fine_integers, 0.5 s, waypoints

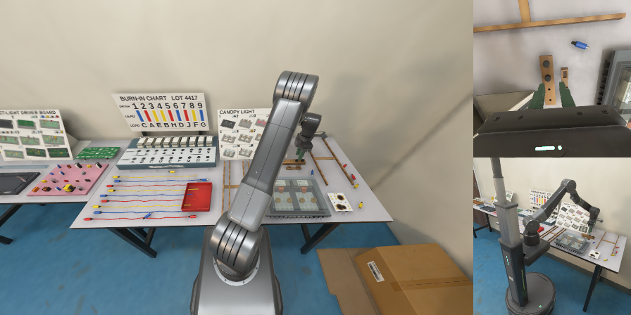R 562 -360 77, 0 0 -100, -100 -3 0, 28. Base. Head 0 45. Camera -86 -2 709, 71 0 -71, 0 -100 0
56222,-36027,7667,22509,-21861,22,2824,0,0,0,-12,7840

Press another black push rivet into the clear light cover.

57244,-36369,3139,22507,-21861,15,2824,1,16,2,-16,7840
